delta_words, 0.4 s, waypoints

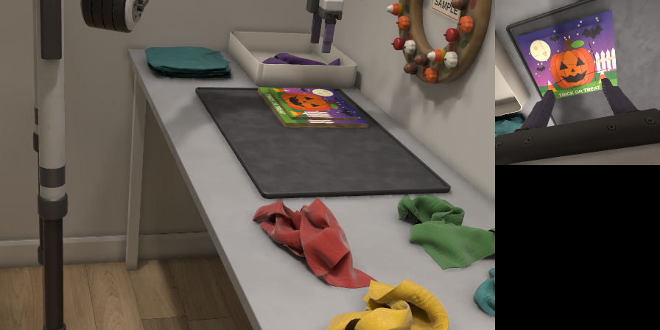R 233 474 1856, 1 100 0, 24 0 -97, 75. Base. Camera 663, 4 41 91, 99 -11 0

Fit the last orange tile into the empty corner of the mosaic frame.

done
